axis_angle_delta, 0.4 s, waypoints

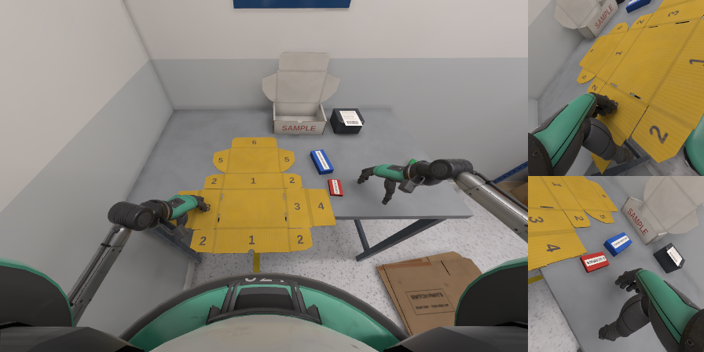R 415 -382 897, -8 -3 -100, 89 45 -8, 86, tips 15 -4 124, 21 98 125, 4 98 126, -13 98 122, -28 98 106. L 317 228 871, -6 4 -100, -91 41 7, 83, tips 15 2 125, 21 -96 125, 4 -95 126, -12 -97 122, -27 -96 107. Base. Head 0 52. Camera 83 -2 1418, 60 0 -80, 0 -100 0

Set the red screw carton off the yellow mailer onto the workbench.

right position: 2.0 5.6 1.0; rotation: 0.03 -0.12 -0.99 14.4; gripper: 8.7; thumb: 0.0 0.0 0.0; index: 0.0 0.0 0.0; middle: 0.0 0.1 0.0; ring: 0.0 0.1 0.0; little: 0.0 0.1 0.0
left position: 0.1 0.2 -0.8; rotation: 0.06 0.87 0.50 1.4; gripper: 8.7; thumb: 0.0 0.0 0.0; index: 0.0 0.0 0.0; middle: -0.2 -1.2 0.0; ring: 0.0 0.0 0.0; little: -0.1 -0.1 -0.1
base: 0.0 0.0 0.0
head: -0.1 0.0
